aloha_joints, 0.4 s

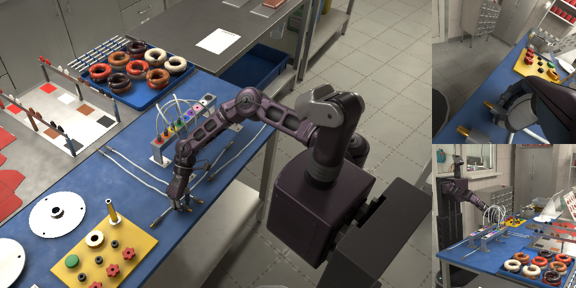R joints 88 4 -134 69 -17 40 102, 434 81 13, -23 -4 -97, -18 98 0, 12, tips 13 27 104, 20 52 105, 6 51 105, -8 34 55, -18 33 50. Torso joints 749. Base. Camera -148 502 1077, 49 -48 -73, -70 -72 0
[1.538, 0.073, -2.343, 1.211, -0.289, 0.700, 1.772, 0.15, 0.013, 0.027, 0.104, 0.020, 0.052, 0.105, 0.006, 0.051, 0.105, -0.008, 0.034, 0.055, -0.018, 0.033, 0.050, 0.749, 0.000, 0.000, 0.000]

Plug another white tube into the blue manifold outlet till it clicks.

[1.532, 0.071, -2.347, 1.204, -0.290, 0.702, 1.772, 0.00, 0.015, 0.051, 0.094, 0.018, 0.040, 0.101, 0.005, 0.041, 0.100, -0.008, 0.034, 0.050, -0.017, 0.033, 0.046, 0.749, 0.000, 0.000, 0.000]
